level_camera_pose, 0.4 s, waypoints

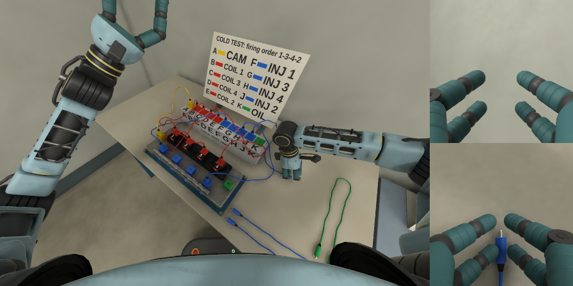R 323 544 257, 42 88 -23, -47 0 -88, 7, tips 18 -12 131, 19 10 131, -19 14 131, -19 -11 131. L -119 37 373, 65 -60 46, 60 78 18, 30, tips 19 23 131, 19 -24 131, -19 -24 131, -19 23 131. Base. Head -2 52. Camera 1400, 0 79 61, 100 0 0
R581636314542588477453500412007t500500500i500500500m500500500r500500500 L470509343565440546560578518030t500500500i500500500m500500500r500500500 B500500500 E500500

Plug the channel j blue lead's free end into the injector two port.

R581637314542588477453500412000t500506500i500494500m500499500r500502500 L470509343565440546559578518031t500501500
